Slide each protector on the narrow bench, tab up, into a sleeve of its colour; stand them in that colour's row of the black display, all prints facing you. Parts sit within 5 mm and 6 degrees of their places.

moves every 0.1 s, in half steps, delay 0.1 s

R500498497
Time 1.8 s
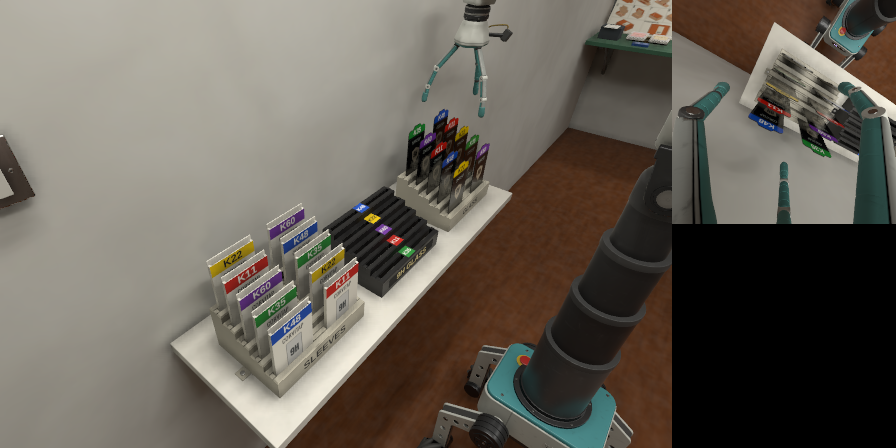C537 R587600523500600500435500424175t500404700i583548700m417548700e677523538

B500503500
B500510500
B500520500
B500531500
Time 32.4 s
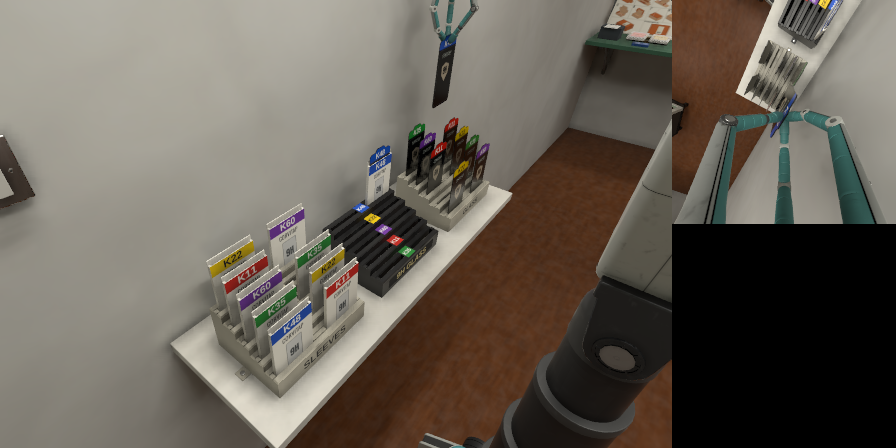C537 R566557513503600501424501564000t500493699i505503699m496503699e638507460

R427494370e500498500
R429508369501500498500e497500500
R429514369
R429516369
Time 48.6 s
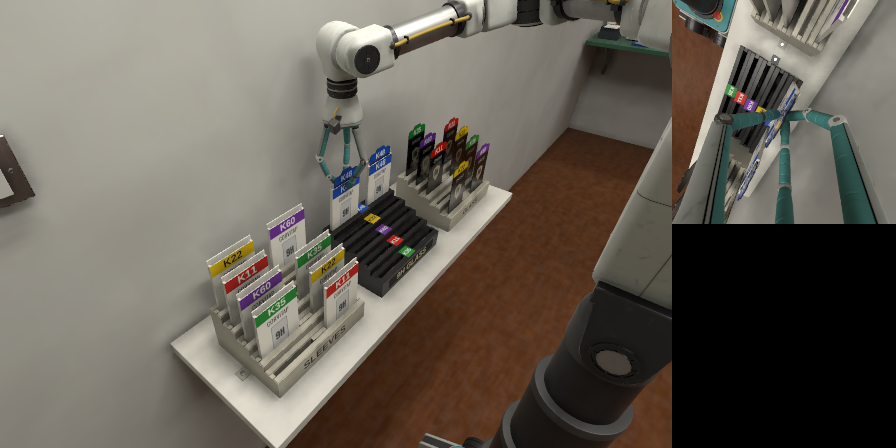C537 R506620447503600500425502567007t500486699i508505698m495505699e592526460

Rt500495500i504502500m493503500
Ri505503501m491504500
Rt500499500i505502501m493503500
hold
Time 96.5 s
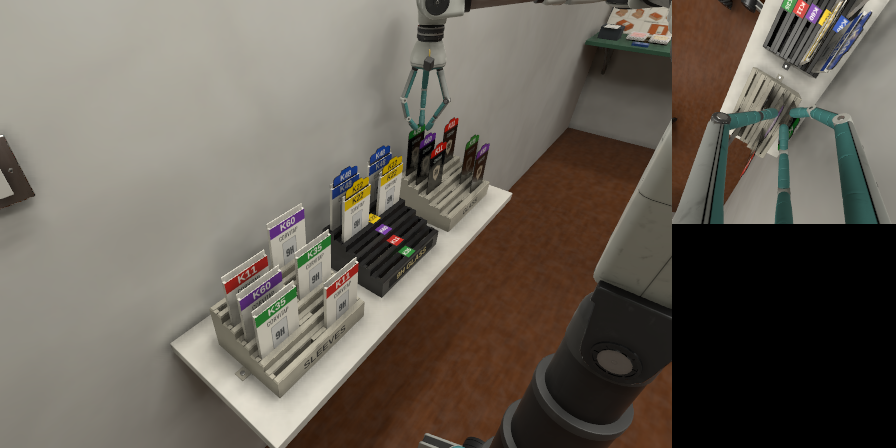C537 R560607500503600497423505564021t500483699i515508700m486508699e639520460

R520518523
hold
R504502501
hold
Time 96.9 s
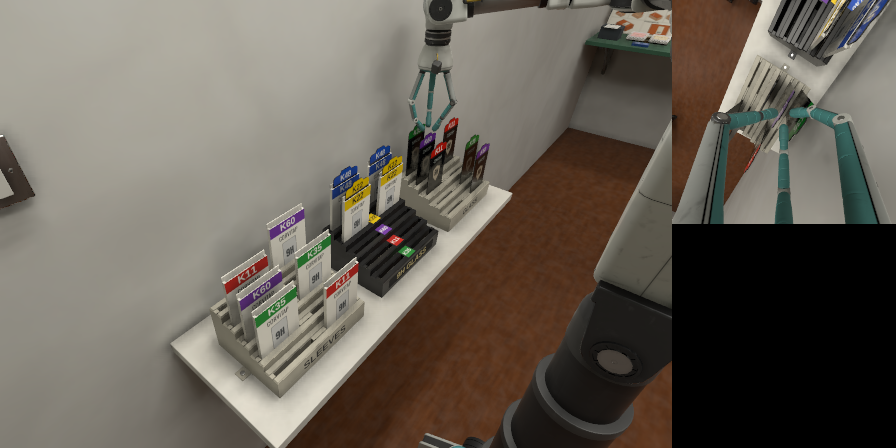C537 R563610504504600497423504564021t500483699i515508700m486508699e639520460

R502498497500502500500
hold
hold
R498512496
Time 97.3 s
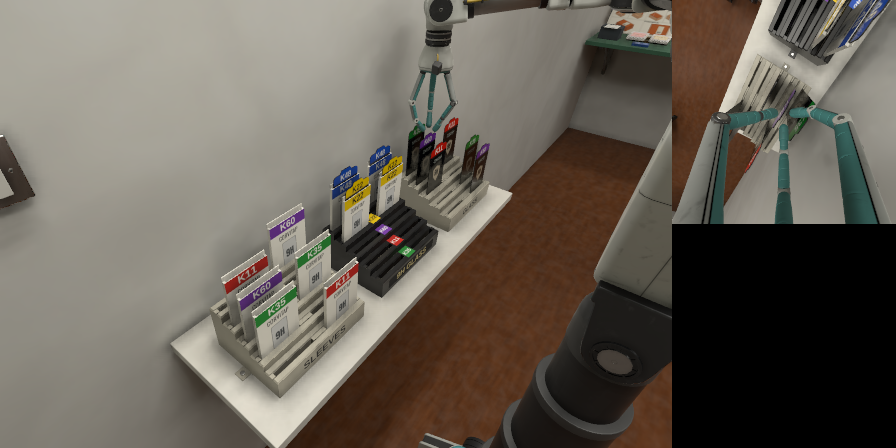C537 R563610504504600497424504564021t500483699i515508700m486508699e639520460

R498528496
R499538494
R501538496t500503500i497498500m502499500
R502526494500500500500t500505500i495497500m504498500
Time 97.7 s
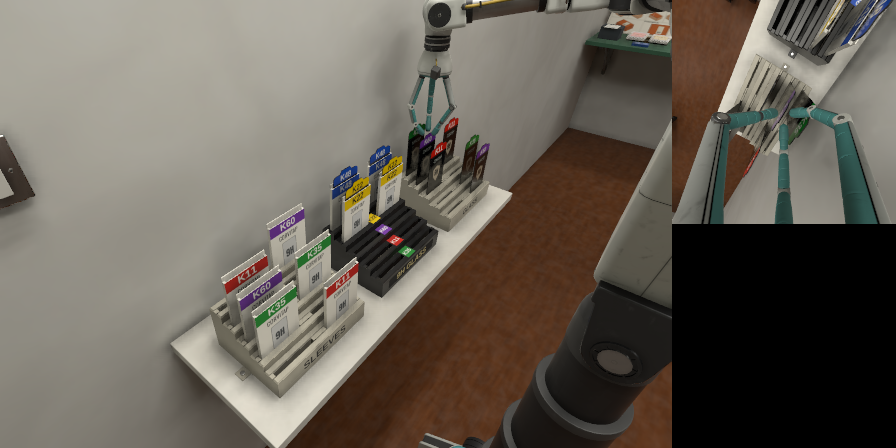C537 R563615504504600497424505564020t500483699i514508700m486508699e638522460

R502514494t500505500i495497500
R503504492502500501500t500505500i495497500m504498500
R507500490502500504500t500505500i495497500m504498500
Rt500505500i495497500
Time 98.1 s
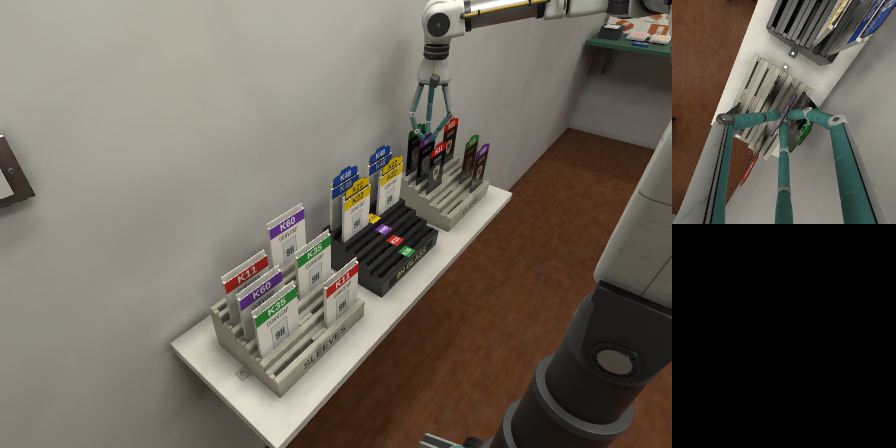C537 R563618503503600497424504564007t500490699i508504700m491505699e639523460

R505496494503500502500t500501500i499500500m504498501
Rm504498500
Rt500499500m505497500
R500498497t500505498i494496497m504497498
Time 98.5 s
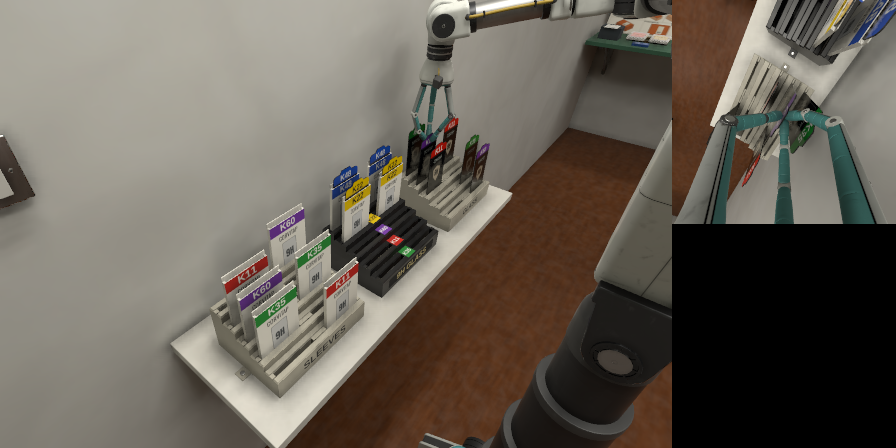C537 R564618503502600499423502564003t500491700i507504700m495504700e641523460

Rt500511496i487492494m509494495
R501490496t500516494i482489492m515491492
R500476497i482489492m516490492
R500460497
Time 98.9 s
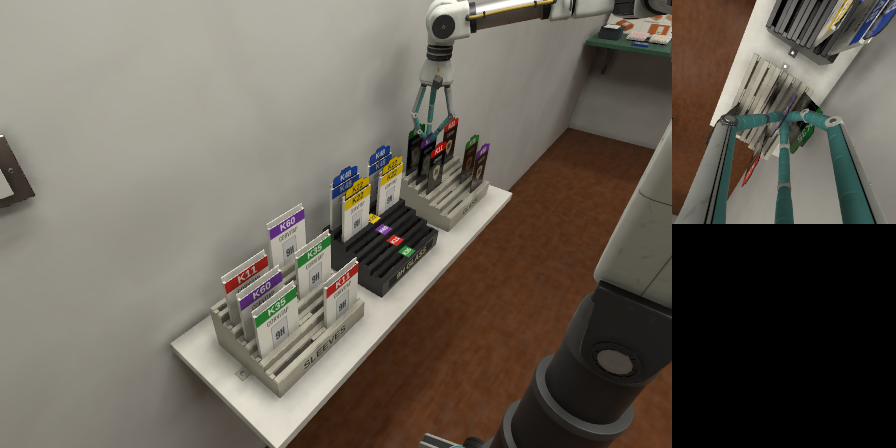C537 R564617503502600499423502564000t500493699i504503699m496503699e641523460

R502448497t500513495
R502438497e506482499
R501426496e504474501
R498408493e506472499
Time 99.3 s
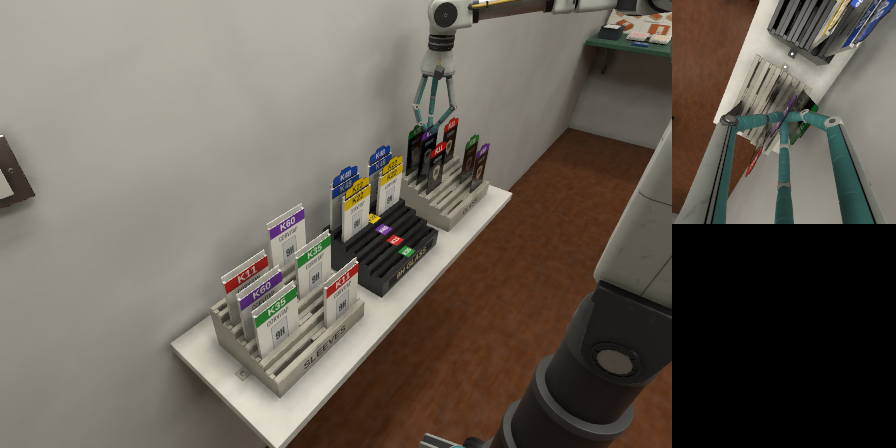C537 R564609503502600499423502564000t500493699i504503699m496503699e642520459

R494386491
R488368483
R476360472
R462364457501500498500
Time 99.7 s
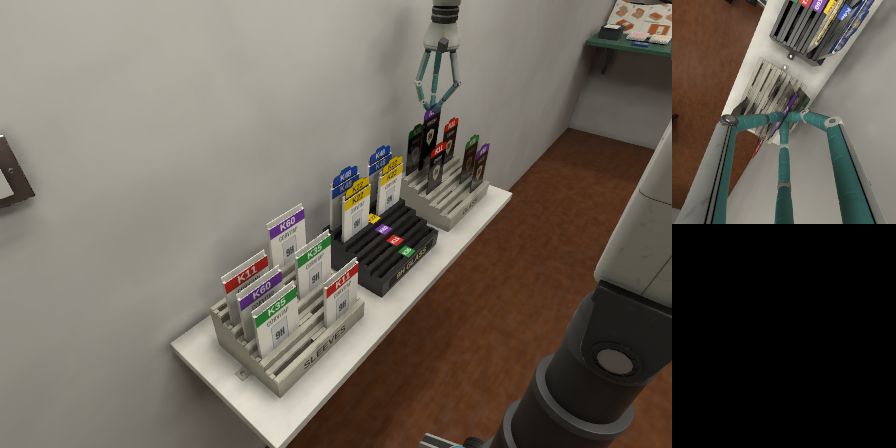C537 R562589501502600499424502564000t500493699i504503699m496503699e643515459

R447374440502500497500
R434390425e458466509
R421410413502500497500e447466510
R411432403504500498500e437464510
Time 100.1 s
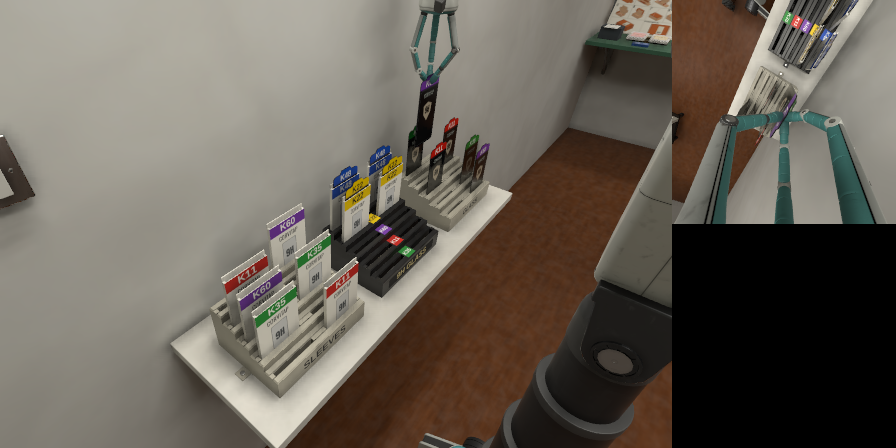C537 R552571491503600501424502565000t500493699i504503699m496503699e637510460

R402452394
R400470390502500497500
R397480387502500497500
R397488387504500498500
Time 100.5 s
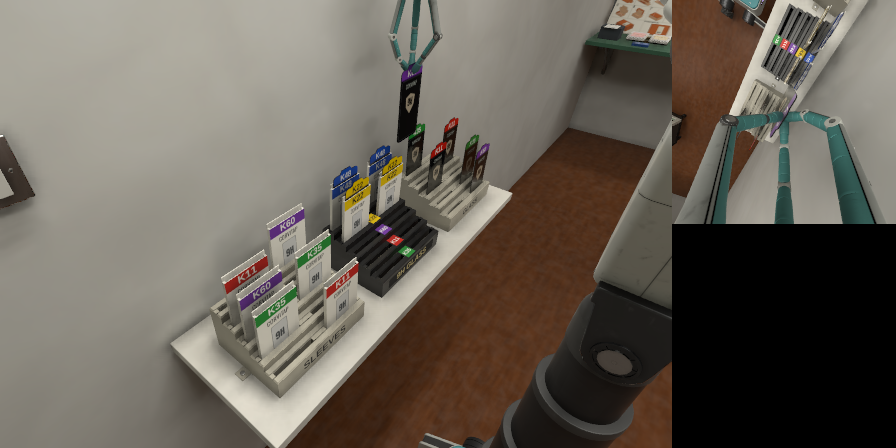C537 R539565477504600503424501565000t500493699i504503699m496503699e624505462

R397492387504500498500e402480501
R397492387e398476496
R397492387503500500500
R397492387503500500500
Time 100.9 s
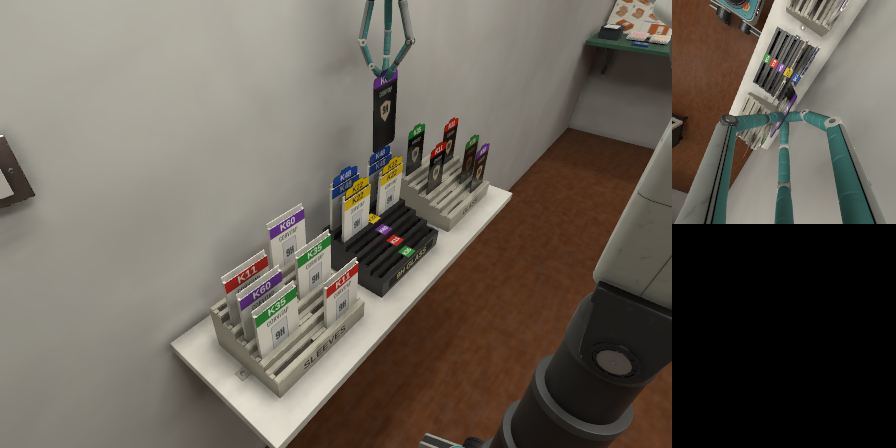C537 R522564459506600505424501565000t500493699i504503699m496503699e607501461

R397492387503500500500
R397492387503500500500
R397492387503500500500e384480465
R397494387503500500500
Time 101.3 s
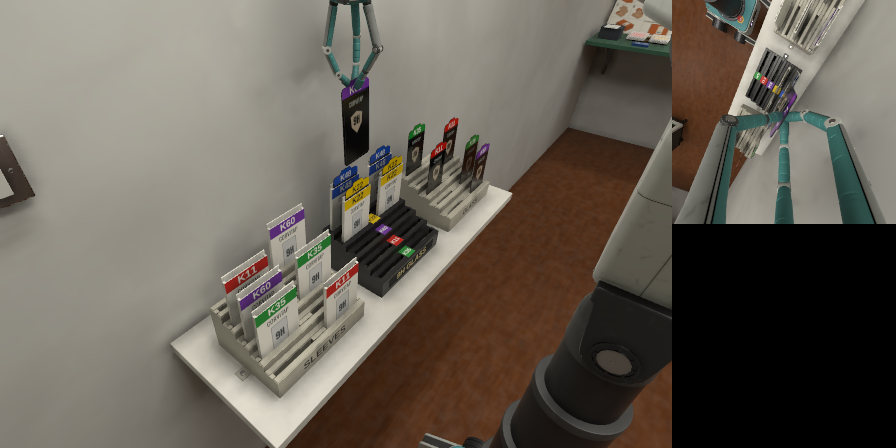C537 R506563442506600507424501565000t500493699i504503699m496503699e587498457

R397496387
R397500387
R399506389
R404516395e394502438
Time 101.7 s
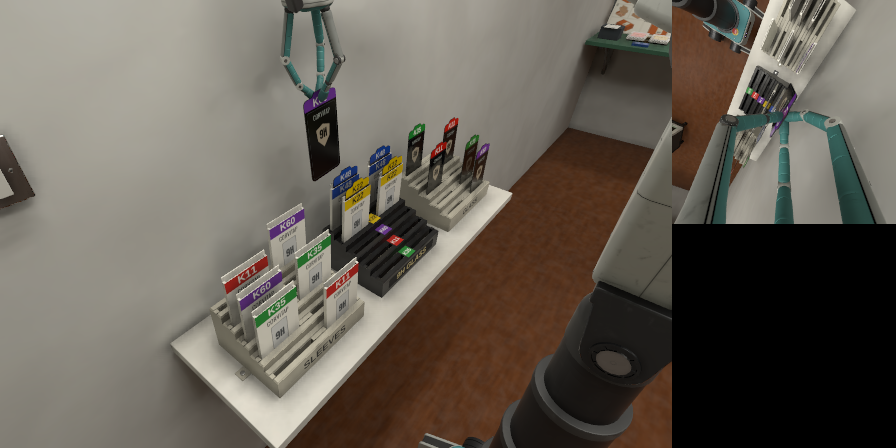C537 R489563425507599508424501565000t500493699i504503699m496503699e568496448

R415528406
R434536428502498501500
R458540453
R478534476
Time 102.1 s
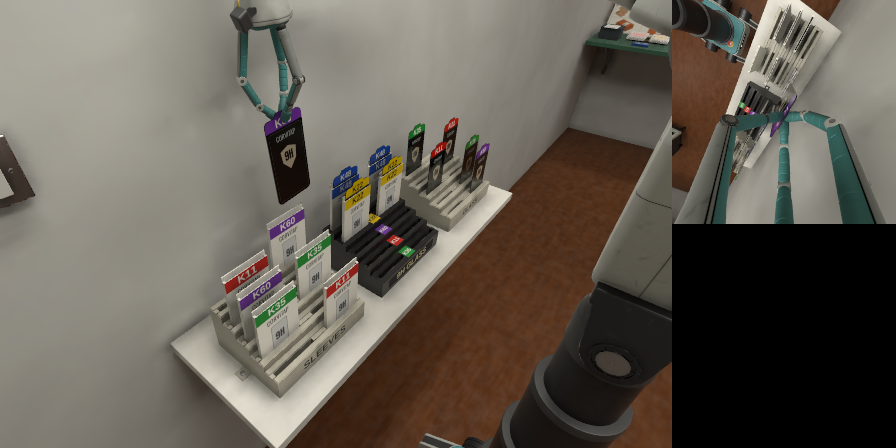C537 R475568410507599508423500564000t500493699i504503699m496503699e555498440

hold
R499508494
hold
hold
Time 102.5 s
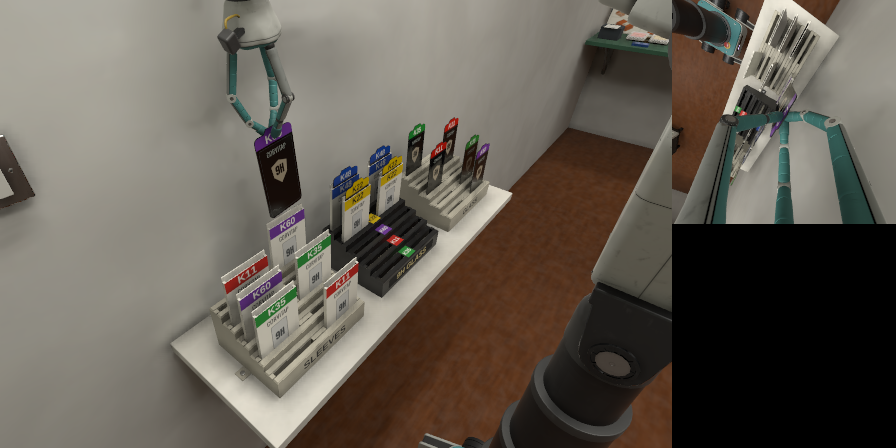C537 R474571409507599508423500564000t500493699i504503699m496503699e554500440

hold
hold
R502502494
R503506492
R503510492
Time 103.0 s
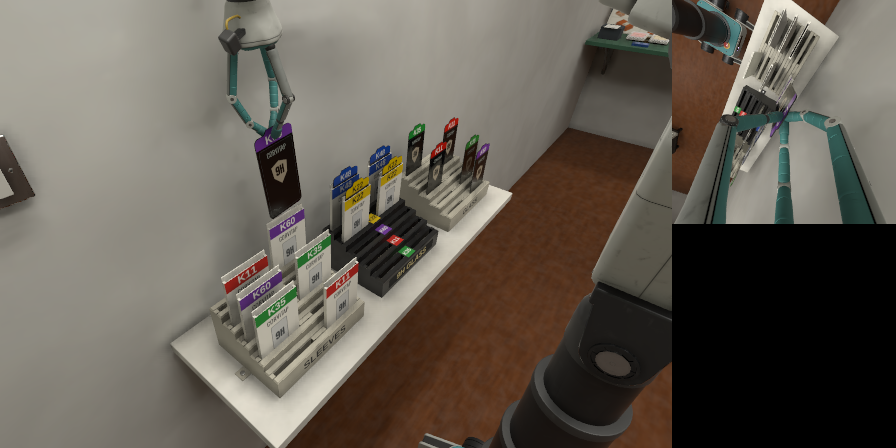C537 R474572409507599508423500564000t500493699i504503699m496503699e554500440

R501510496
R497510498
R494510501
R493510502
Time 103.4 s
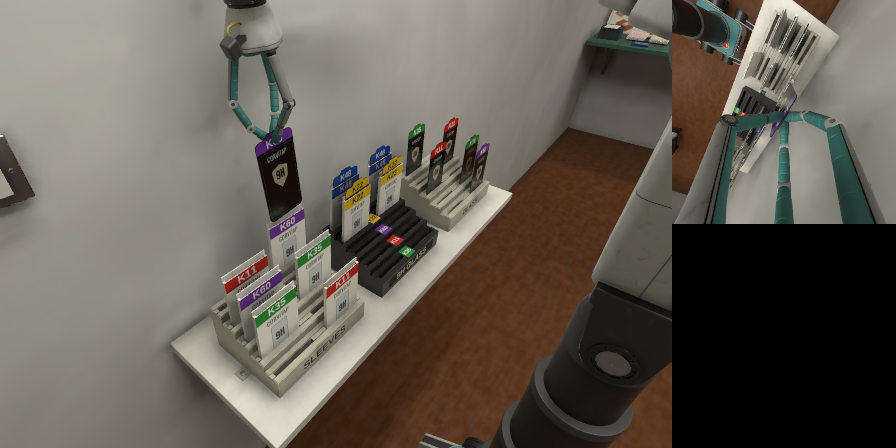C537 R474574409507599508423500564000t500493699i504503699m496503699e553501440

R494510501
R494510498
R495510494
R496510492
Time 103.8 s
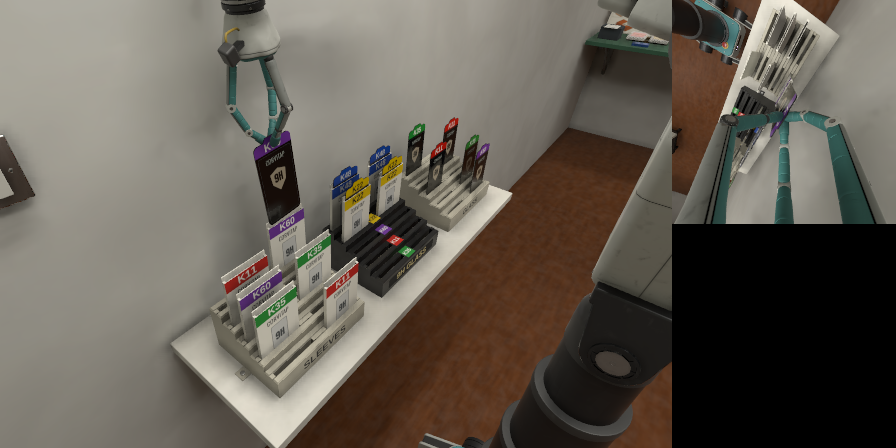C537 R473576409507599508423500564000t500493699i504503699m496503699e553502439

R496510489
R497510490
R498510493
R501508496
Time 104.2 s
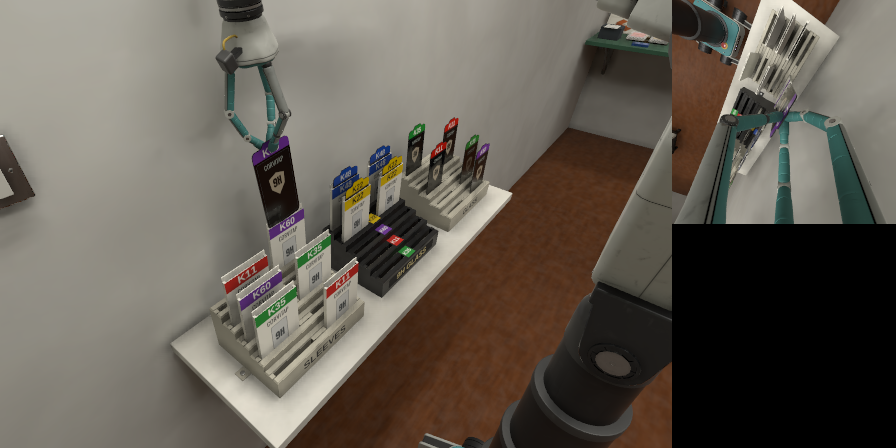C537 R472578408507599508423500564000t500493699i504503699m496503699e552503439

hold
hold
hold
hold
R508512503498498503500
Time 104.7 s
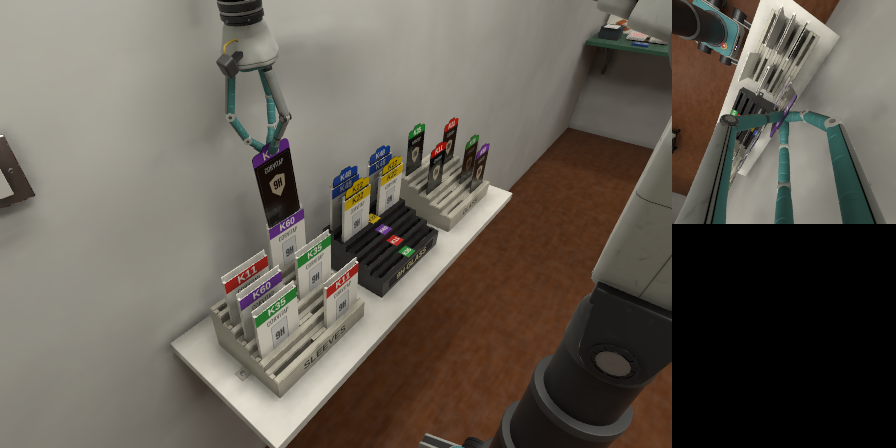C537 R472579408507599508423500564000t500493699i504503699m496503699e552504439

R516526512492498507500
R523548520488498509500
R525566524487500510500e552542544
R518590516491500508500
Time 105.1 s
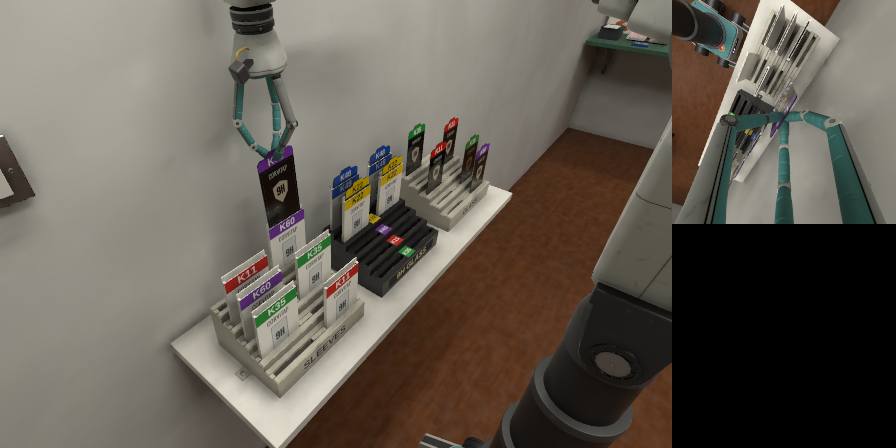C537 R475587411502600502423500563000t500493699i504503699m496503699e558508444

R510610507
R503618500
R501616496
R501594496
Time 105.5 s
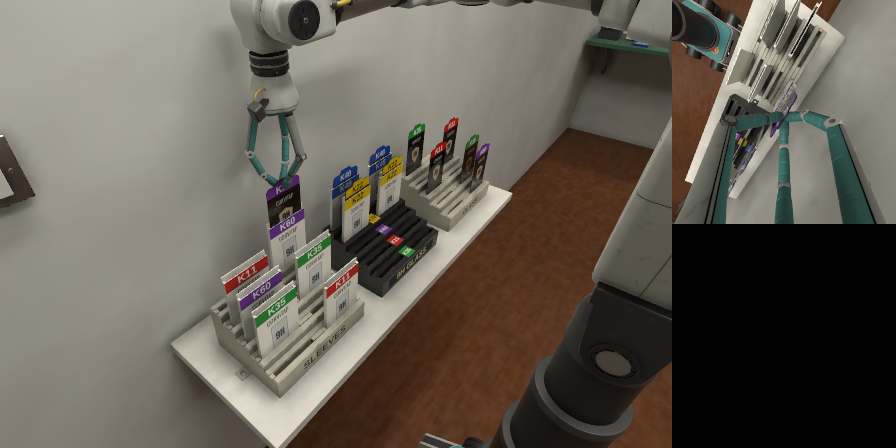C537 R476603412501600501423500563000t500493699i504503699m496503699e559518446

R501570496t500510496i487492494m512493494e497534498
R502540497t500503499i496497498m504497498
R500520497t500499500i501500500m499500500
Rt500499500i501501500m499501500
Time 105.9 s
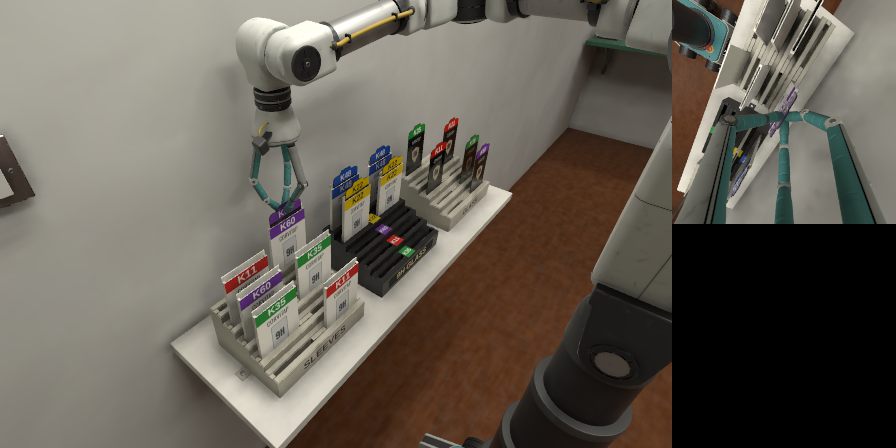C537 R476612412501600501423500563002t500491699i505504699m495504699e559522446

Rt500499500i501501500m498501500
Rt500498500i502501500m498501500
Rt500494500i506503500m495503500
Rt500492500i508504500m492504500
Rt500495500
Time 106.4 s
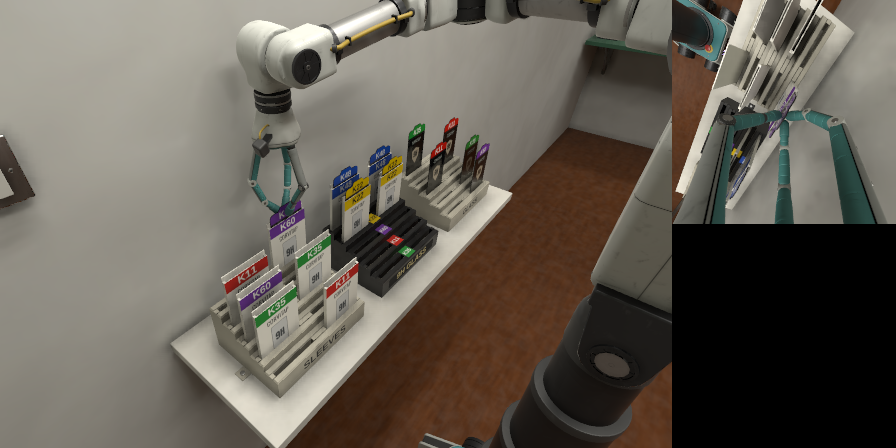C537 R476613412500600501423500563015t500485699i511507699m489507699e559523446

hold
R501498498500502500500
R500502500i501500500
R500514500499502502500
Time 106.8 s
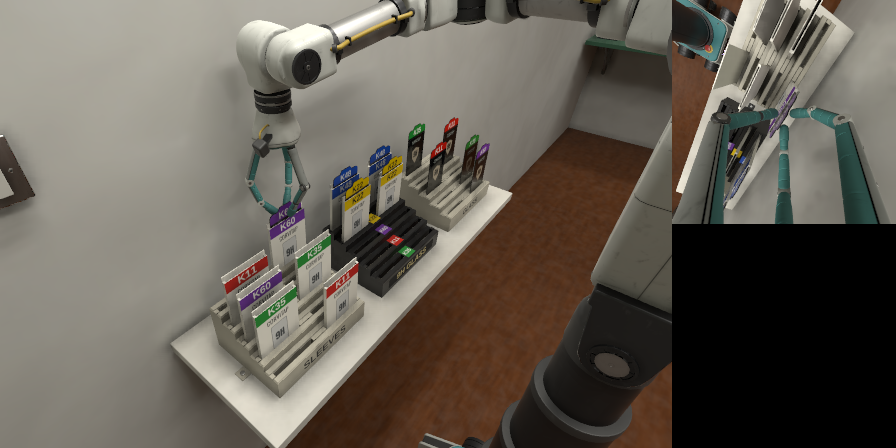C537 R476613412500600501423500564021t500483699i514509699m485509699e559523446

R500528500
R501536498
R502534497t500503500i497498500m502498500
R501522496t500504500i496497500m504497500
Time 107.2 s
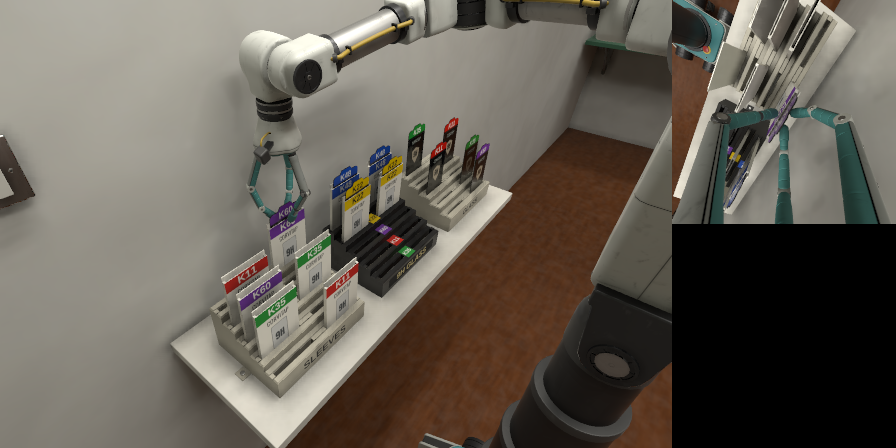C537 R476618412500600500423500564020t500484699i514508699m486508699e559526446

R501512496t500504500i496497500
Rt500504500i496498500m504498500
Rt500504500i496498500m504498500
Rt500499500i495497500m504498500
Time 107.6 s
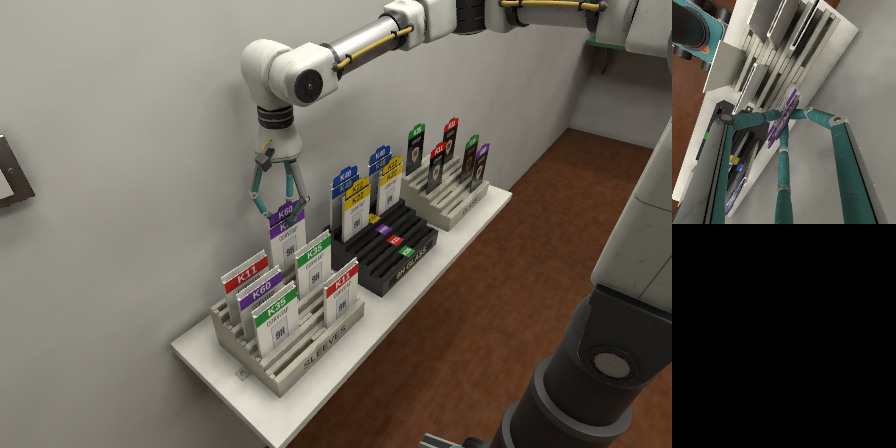C537 R476620412500600500423500564010t500488700i509506700m490506700e559527446

Rt500499500i495497500m499500500
Ri495496500
Rt500503499i498498499m502498499
Rt500508497i492495495m510494496
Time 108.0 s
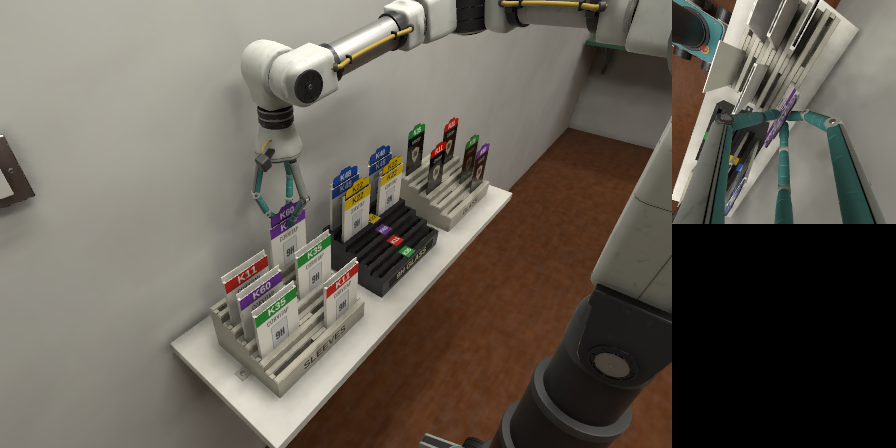C537 R476620412500600500423500564006t500487700i505504700m492505699e559527446

Rt500513495i486491492m516491493
R500490497t500514495i485489492m516490493
R500476497
R500460497
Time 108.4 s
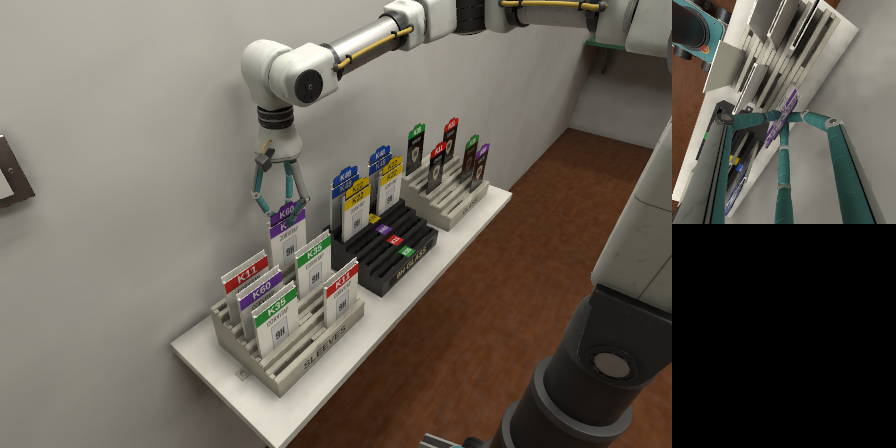C537 R476619412500600500423500564002t500488699i503503699m495503698e559526446

R501448496i486490493
R501438496
R500426497
R503408500
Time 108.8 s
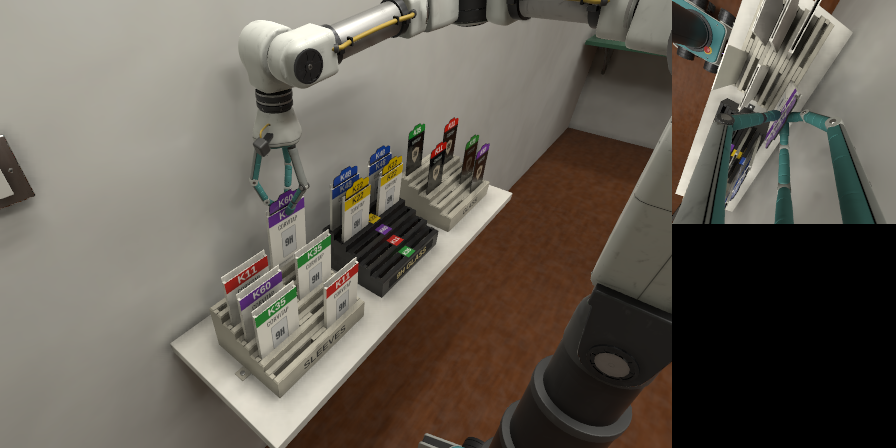C537 R476610412499600500423499564002t500488699i504503699m495503698e560522447

R506386502501500498500
R516368509e520426510
R528362519501500496500e532420514
R547368531e549424522
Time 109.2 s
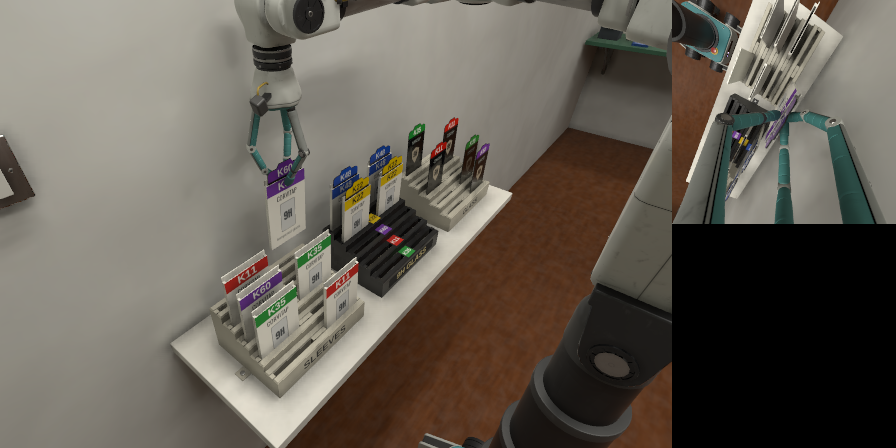C537 R478591414500600501423499564002t500488699i504503699m495503698e563512448

R566382545501500496500
R585402559
R600426570501500496500
R609448577
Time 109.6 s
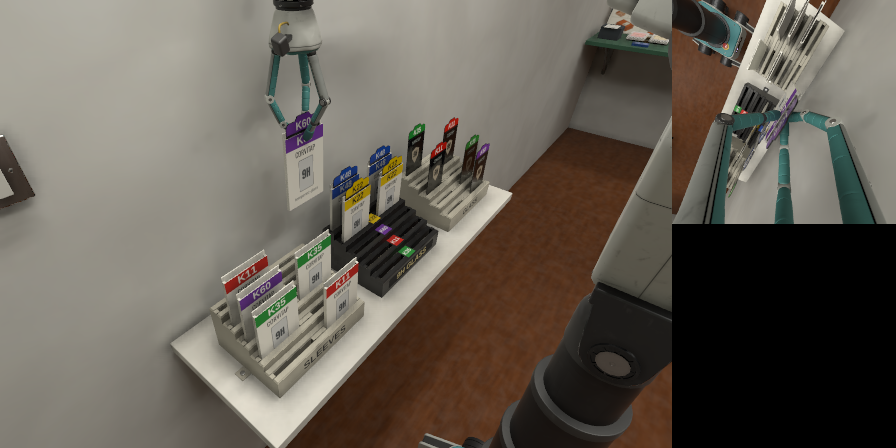C537 R490574423501600501423500564002t500488699i504503699m495503698e575503454

R614468581502500494500e614490538
R616484585e619498535
R617492583504500495500e621500529
R617502583504500495500
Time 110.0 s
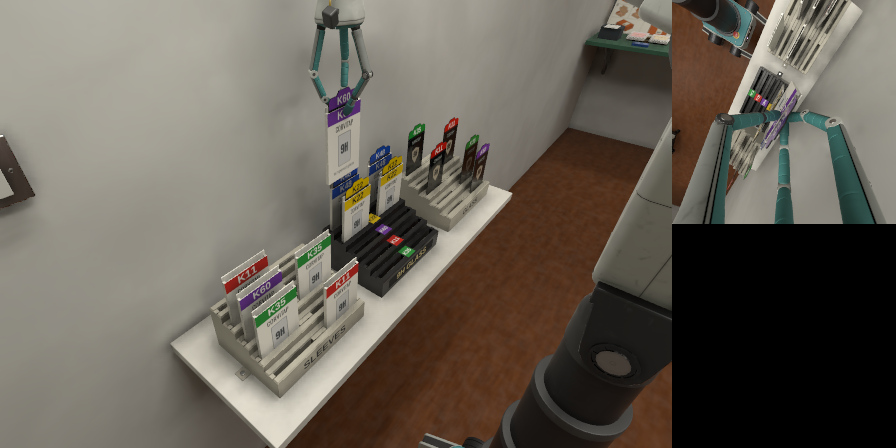C537 R508571437503600502423501564002t500488699i504503699m495503698e595502460

R616516582
R611536579502500494500
R605560574
R590584563
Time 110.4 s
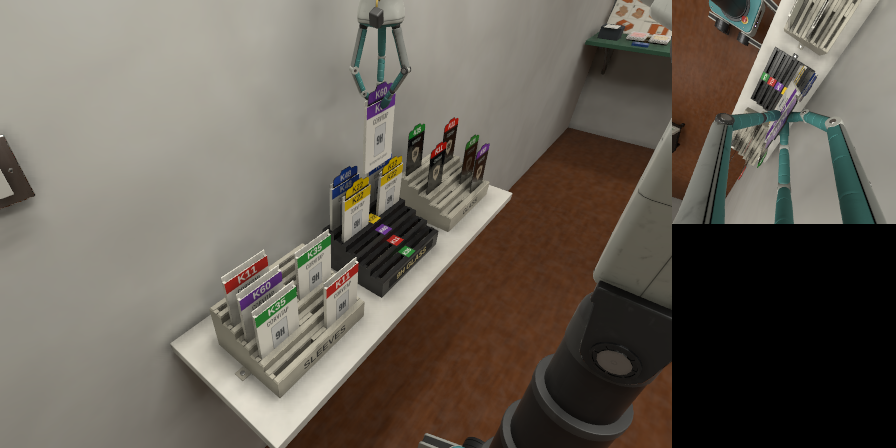C537 R528577452505600503423502564002t500488699i504503699m495503698e613506463

R576604552502500497500
R560620540e558546499
R543630530
R528630519
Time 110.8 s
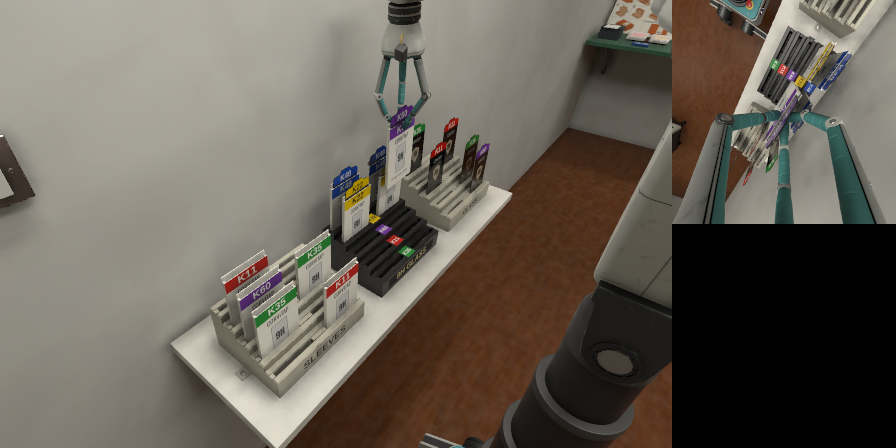C537 R538597459507600503423503564002t500488699i504503699m495503698e624514463

R518620509
R512600504
R507576500
R503550500
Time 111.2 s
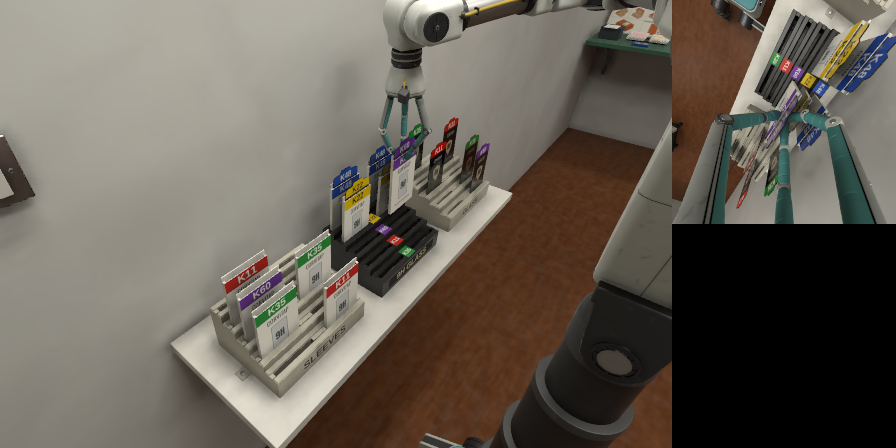C537 R540613460507600503423503564002t500488699i504503699m495503698e625521463

hold
R500510497
hold
R501498496
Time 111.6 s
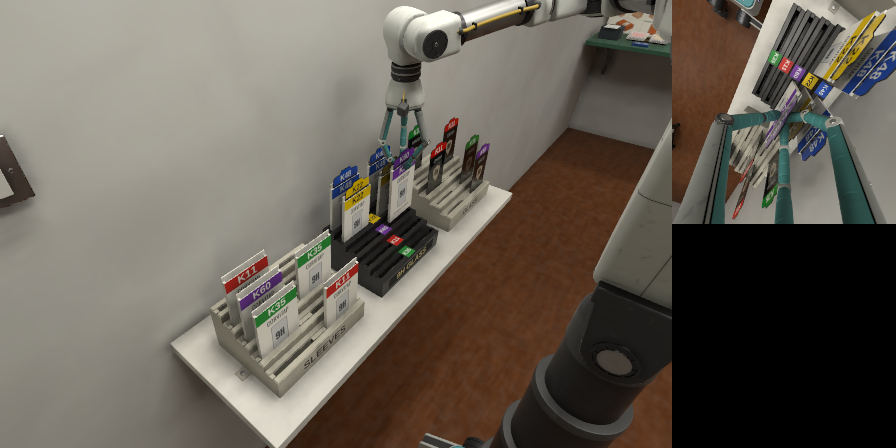C537 R540615460506600504423503564002t500488699i504503699m495503698e624523463

hold
hold
hold
R500496497
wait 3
R498500496501498498500
R498506496
R498510496503498500500t500514495i487490494
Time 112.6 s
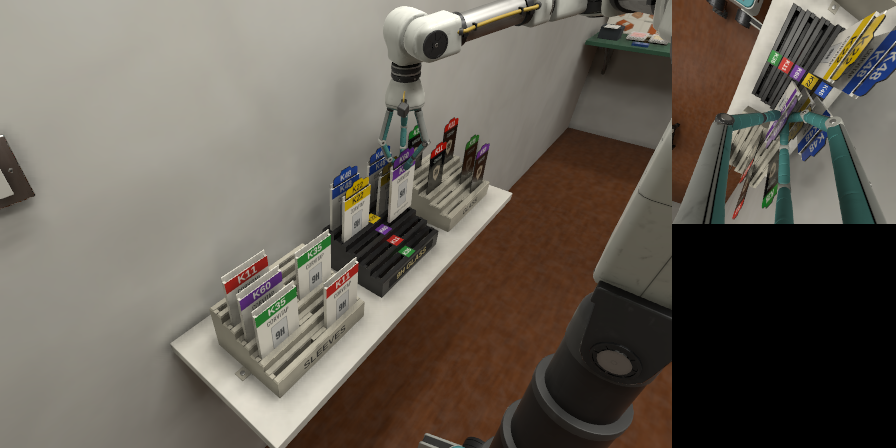C537 R540615460507600504423503564002t500488699i504503699m495503698e624523463

R498512496503498500500
R498510493
R496510492
R496508492
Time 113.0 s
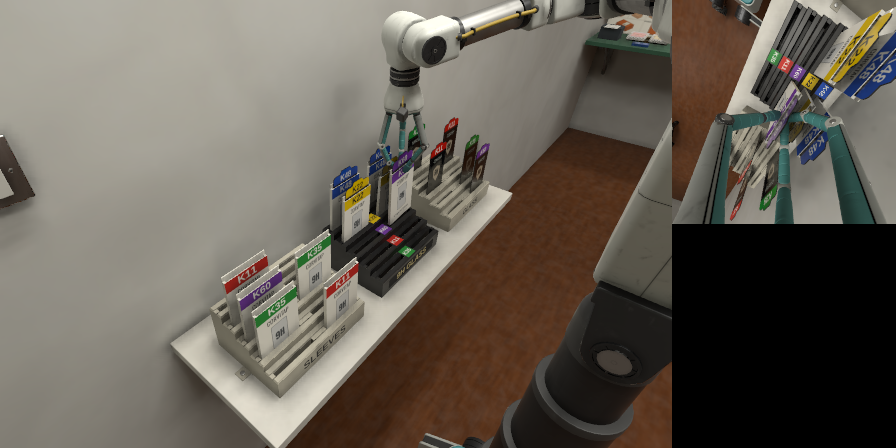C537 R539618460507600505422502563002t500489699i504503699m495503698e623524463

R496510492
R499510494
R501510498499500502500
R502510501498500503500
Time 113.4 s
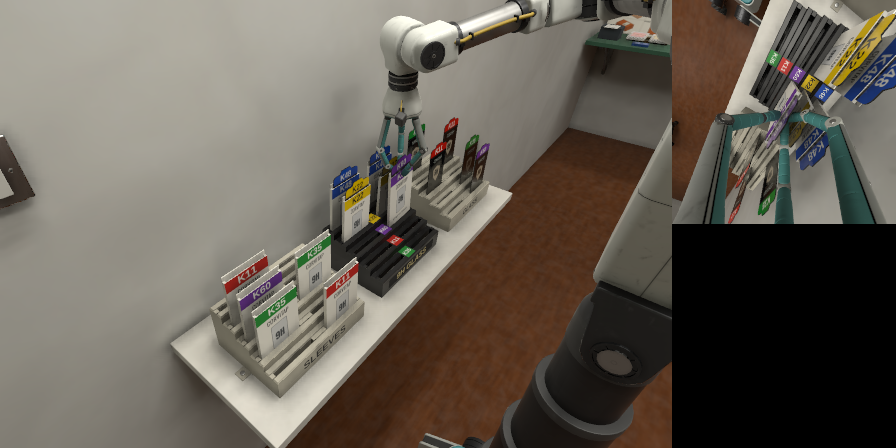C537 R539619459507600505422502563002t500489699i504503699m495503698e622525463

R505508504
R506508502498500503500
R506508502496500502500
R506510502496500502500
